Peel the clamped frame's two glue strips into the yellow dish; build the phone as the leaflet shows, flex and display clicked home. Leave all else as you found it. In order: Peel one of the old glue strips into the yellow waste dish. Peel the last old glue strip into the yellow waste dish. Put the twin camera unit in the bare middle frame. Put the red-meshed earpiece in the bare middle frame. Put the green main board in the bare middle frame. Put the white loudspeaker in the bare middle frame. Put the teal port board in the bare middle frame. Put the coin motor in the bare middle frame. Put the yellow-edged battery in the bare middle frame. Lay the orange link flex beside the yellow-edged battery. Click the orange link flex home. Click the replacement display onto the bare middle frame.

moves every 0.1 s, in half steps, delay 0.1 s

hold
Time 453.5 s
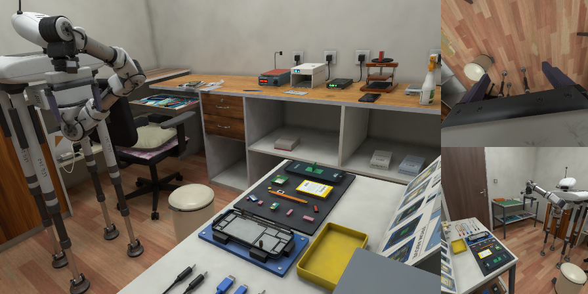C522 R393555464500600500432500427110e412539541

B504500500
B511501500
B515501500
B511500500
hold
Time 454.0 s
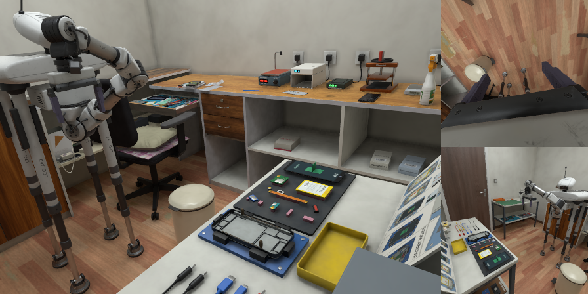C522 R397556461500600500432500427110e415539538

B500500500
B501501500
B503500500
B504500500
B505500500
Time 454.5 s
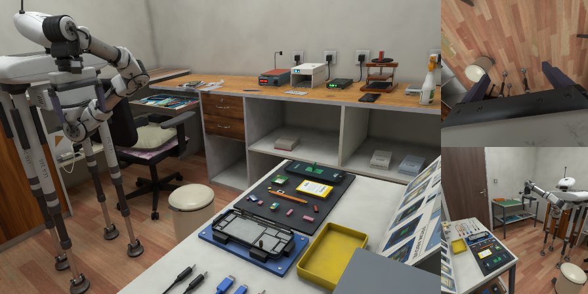C522 R398555460500600500432500427110e416539537

B506501500
B507500500
B507500500
B508500500
B508501500
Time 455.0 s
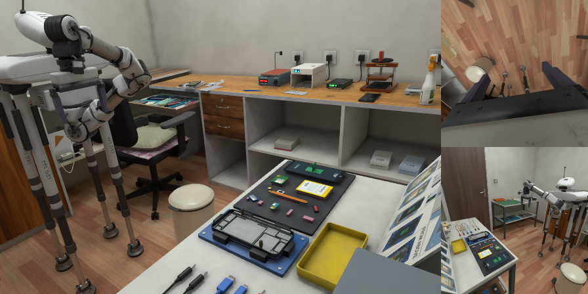C522 R400555458500600500432500427110e418539535

B509501500
B510501500
B510500500
B510500500
B510500500
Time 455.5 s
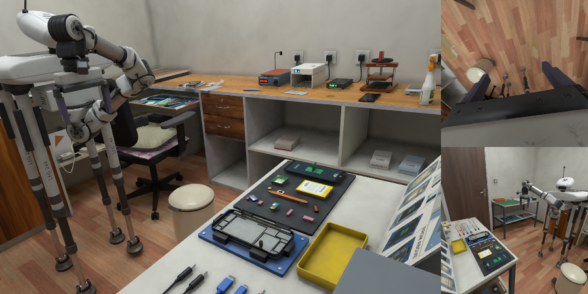C522 R404556455500600500432500427110e422539532

B511501500
B511501500
B511501500
B511500500
B511500500
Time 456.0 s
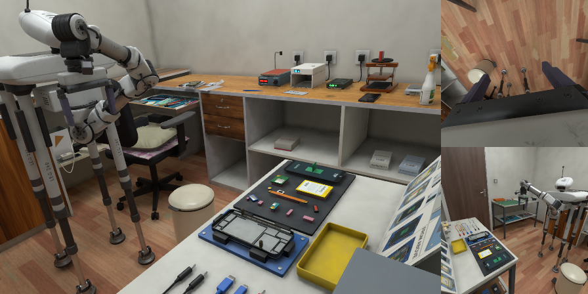C522 R409555451500600500432500427110e427539528

B511500500
B510501500
B509501500
B509501500
B509500500
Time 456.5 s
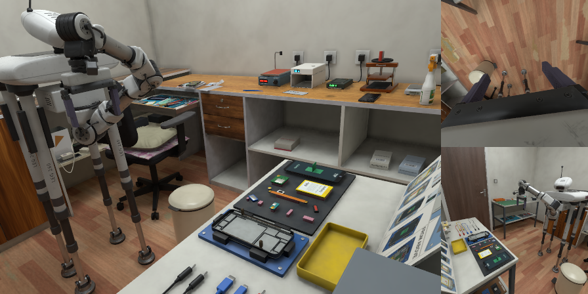C522 R413555448500600500432500427110e431539525

B508500500
B507500500
B507500500
B506500500
B505501500
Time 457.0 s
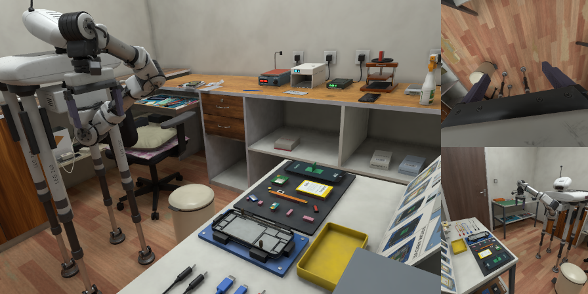C522 R416556445500600500432500427110e434539521

B504501500
B503500500
B502500500
hold
hold
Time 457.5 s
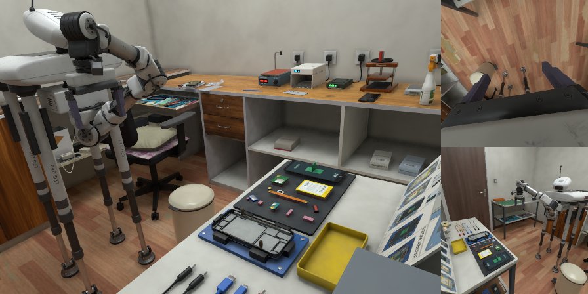C522 R417555444500600500432500427110e436539521

hold
hold
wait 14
R500500500500480500460
R500500500500458500460
R500500500500436500460e492486509
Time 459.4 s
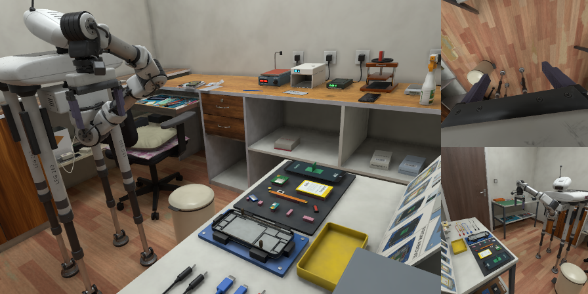C522 R417555444500600500440500420110e435539521

R500500500500418500500e495494504
R500500500500406500460e499498502
R500500500500402500460e500500500
R500500500500400500460e502500501
R500500500500400500460e502502501
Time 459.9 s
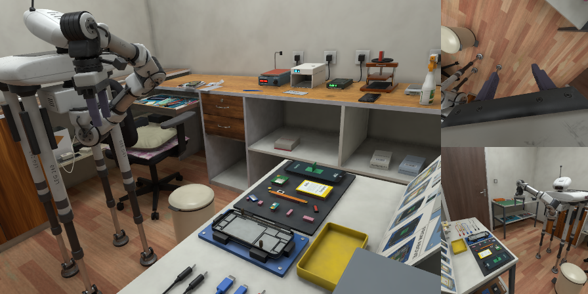C522 R417555444501600500516500401070e434537522

R500500500500400500460e500502500
R500500500500400500460e500502500
R500500500500400500500e500500500
R500500500500400500500e502500501
R500500500500398500461e500500500
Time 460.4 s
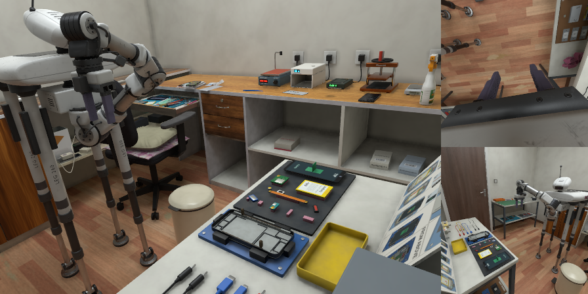C522 R417555444500600501588500453055e434537522

R500500500500400500500e499500502
R500500500498404499500e499500502
R500500500498410499500e502500501
R500500500500428500500e502500501
R500500500500448500500e500500500
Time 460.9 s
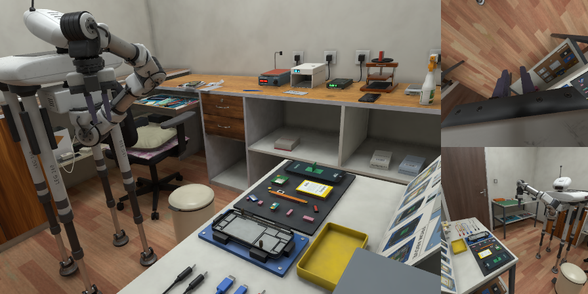C522 R417555444501600500593499538024e434537523

R500500500500472500500
hold
hold
hold
B502498502
B505495505
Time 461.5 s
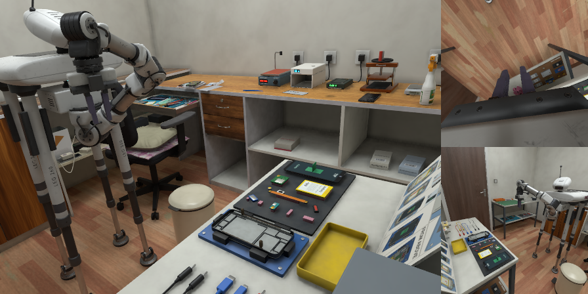C522 R417555444501600500585499553024e434537523

B508491508
B511487511
B515483515
B518479518
B521476521
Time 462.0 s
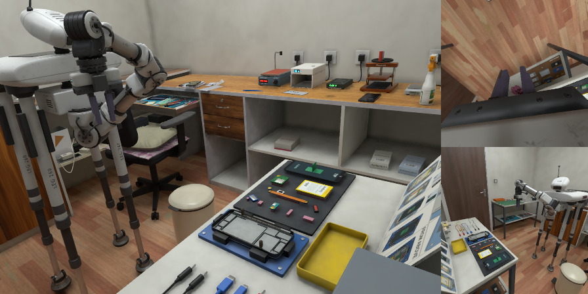C522 R422555440501600500583499556024e436537519

B524473524
B527470527
B529468529
B532465531
B534463533
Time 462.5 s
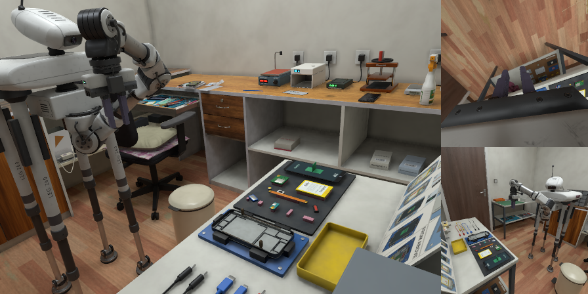C522 R434555430501600500577499563024e441537510

B535461535
B537460537
B538459538
B539458539
B540457539
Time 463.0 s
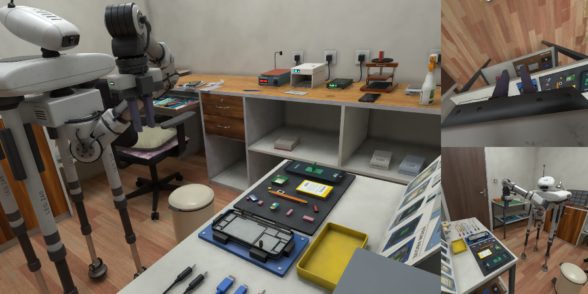C522 R454555419501600500568500573024e450537499

B541456539
B540456539
B540457539
B539458539
B538458538
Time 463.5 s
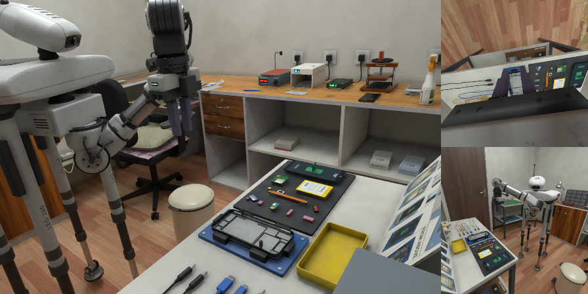C522 R477555408501600500557499582024e462537487

B537459537
B536461535
B534463533
B531466531
B529468529
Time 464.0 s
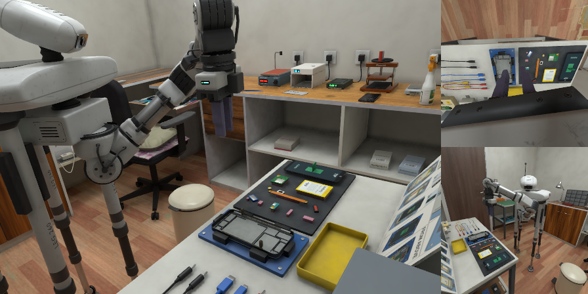C522 R500556402500600500545500589024e474537478

B527470527
B524473524
B521477521
B518480518
R500500500 B515483515
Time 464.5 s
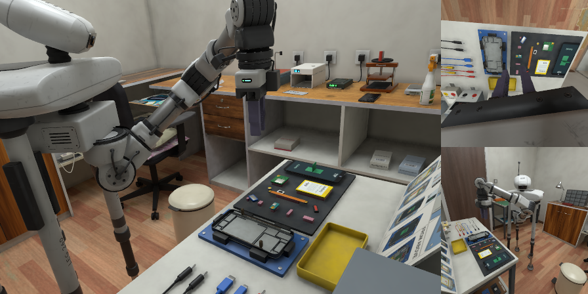C522 R516555400500600500536499593024e483537473

B511487512
B508491508
B505494505
hold
hold
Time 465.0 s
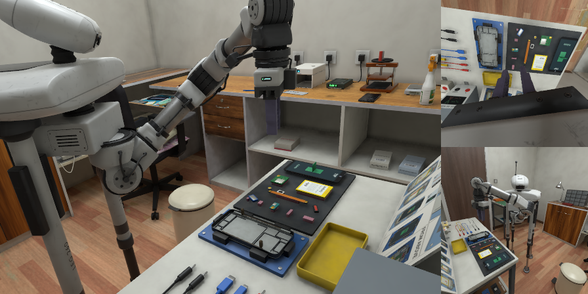C522 R523556399500600500532499595024e487537471

hold
hold
R489512496500506500500
R474526489500514500500
R459542483500522500500
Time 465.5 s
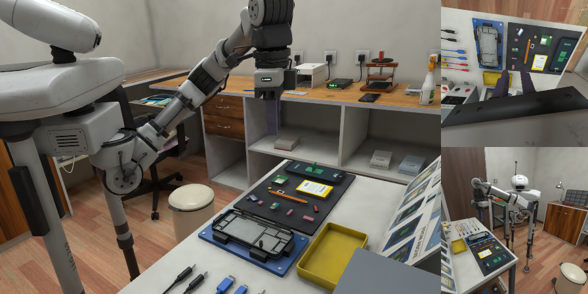C522 R522556399500600500534499594024e487537471

R448554478499526502500
R442564477499530502500
R442570477500530500500
R451576480500524500500
R464574486499516502500
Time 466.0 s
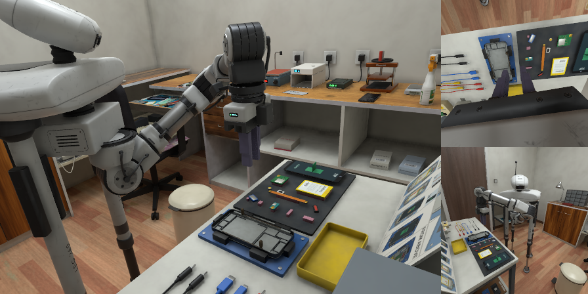C522 R509571393501600500556499583024e490543475

R482562494499508502500
R494544499
R500526500
R501514498
R501506498
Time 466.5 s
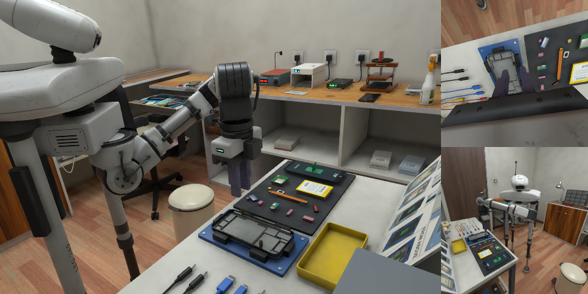C522 R504586391500600500562500579024e492549477

hold
hold
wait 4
R500520500502502501500
R500540500
R500550500e511526504
